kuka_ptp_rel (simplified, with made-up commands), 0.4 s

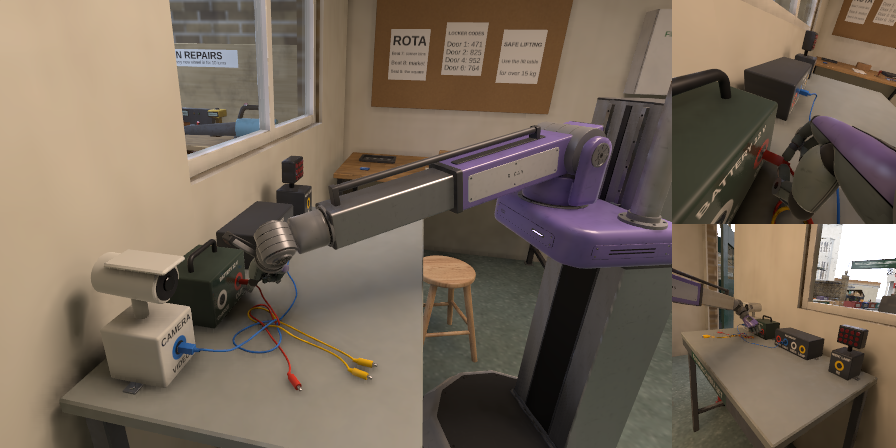R joints -16 79 257 -45 -85 140, 814 61 42, 42 -14 -90, -31 -95 0, 0, tips 16 37 105, 19 56 103, 7 33 76, -8 29 69, -17 31 61. Torso joints 674. Base. Camera 733 863 514, -13 -92 -37, -99 13 3

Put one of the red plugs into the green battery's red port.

PTP_REL {A1 0.19, A2 0.06, A3 6.5, A4 0.29, A5 -0.38, A6 0.84}
SET_thumb({thumb_x 0.6, thumb_y 1.0, thumb_z -1.1})
SET_index({index_x 0.0, index_y -0.9, index_z -0.3})
SET_middle({middle_x 0.1, middle_y -0.8, middle_z -4.6})
SET_ring({ring_x 0.3, ring_y -0.1, ring_z -3.6})
SET_little({little_x 0.1, little_y -0.6, little_z -2.4})
